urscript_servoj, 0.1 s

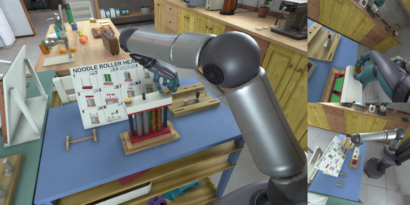R joints -39 37 -23 64 -17 104 125, 535 125 243, 0 -1 -100, -31 -95 1, 19, tips 15 28 124, 23 62 125, 6 63 125, -10 43 56, -22 42 51. Torso joints 605. Base. Camera -16 361 645, 75 -25 -61, -34 -94 -3
servoj([-0.6745, 0.6412, -0.4011, 1.1178, -0.2942, 1.8110, 2.1751])
rq_move(203)
set_thumb([0.015, 0.028, 0.124])
set_index([0.023, 0.062, 0.125])
set_middle([0.006, 0.063, 0.125])
set_ring([-0.010, 0.043, 0.056])
set_little([-0.022, 0.042, 0.051])
set_torso([0.605])
set_base([0.000, 0.000, 0.0000])

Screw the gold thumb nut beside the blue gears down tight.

servoj([-0.6586, 0.6661, -0.4074, 1.0790, -0.2594, 1.8596, 2.2094])
rq_move(243)
set_thumb([0.016, 0.046, 0.119])
set_index([0.022, 0.056, 0.123])
set_middle([0.006, 0.054, 0.121])
set_base([0.000, 0.000, 0.0001])
